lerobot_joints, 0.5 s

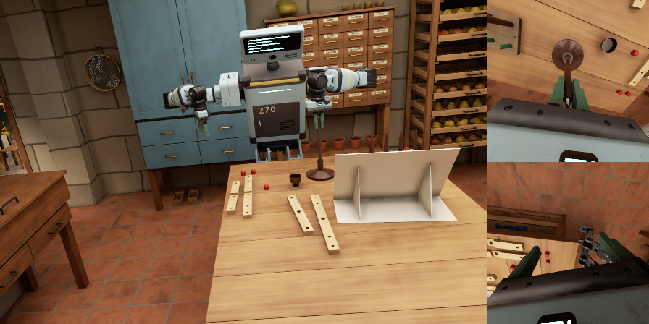R joints 12 88 26 135 99 -102 -65, 313 -394 1027, 0 0 -100, -94 -34 0, 110. L joints 123 39 -87 103 -81 97 -111, 488 178 1054, 1 0 -100, 9 -100 0, 15. Torso joints 437. Base. Camera 2177 -84 1567, -93 -6 -36, -2 99 -11
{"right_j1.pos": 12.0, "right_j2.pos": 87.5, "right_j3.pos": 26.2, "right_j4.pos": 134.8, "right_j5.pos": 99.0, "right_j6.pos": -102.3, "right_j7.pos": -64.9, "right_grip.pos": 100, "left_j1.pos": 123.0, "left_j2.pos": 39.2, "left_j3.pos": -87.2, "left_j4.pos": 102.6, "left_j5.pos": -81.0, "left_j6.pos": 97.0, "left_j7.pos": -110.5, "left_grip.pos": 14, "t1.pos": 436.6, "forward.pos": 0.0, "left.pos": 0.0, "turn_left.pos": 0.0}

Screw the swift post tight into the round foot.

{"right_j1.pos": 12.1, "right_j2.pos": 87.4, "right_j3.pos": 26.4, "right_j4.pos": 134.8, "right_j5.pos": 99.0, "right_j6.pos": -102.4, "right_j7.pos": -65.0, "right_grip.pos": 100, "left_j1.pos": 122.5, "left_j2.pos": 38.9, "left_j3.pos": -86.5, "left_j4.pos": 102.3, "left_j5.pos": -80.8, "left_j6.pos": 97.5, "left_j7.pos": -141.1, "left_grip.pos": 0, "t1.pos": 436.2, "forward.pos": 0.0, "left.pos": 0.3, "turn_left.pos": 0.0}
